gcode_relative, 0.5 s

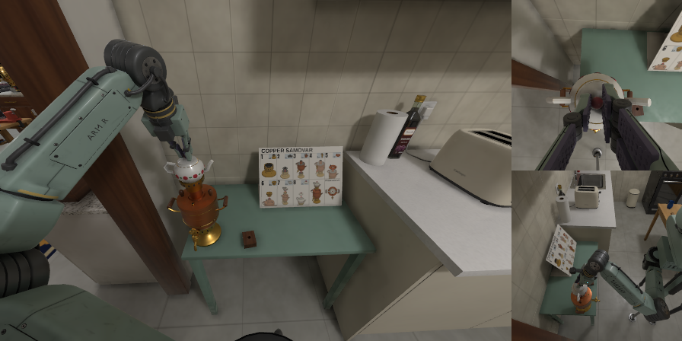R 666 274 404, 39 7 -92, 19 -98 1, 13. Base. Camera 243 10 648, 82 9 -57, 11 -99 0

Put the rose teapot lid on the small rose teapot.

G91 G1 X-0.1 Y0.1 Z2.3 A0.0 B0.0 C0.0 S28.3
